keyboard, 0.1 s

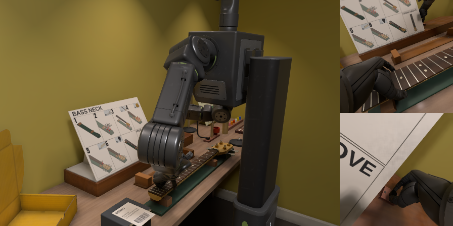R -97 490 1410, 0 100 0, -72 0 69, 5, tips 13 27 104, 14 52 105, 6 37 56, -8 33 51, -17 33 45. L 5 520 941, 25 90 37, 84 0 -55, 34, tips 12 -8 105, 12 -71 105, 5 -38 53, -8 -36 47, -18 -35 43. Base. Camera 525, 1 24 97, 100 -3 0

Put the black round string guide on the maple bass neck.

R> r3 x5 L> x15
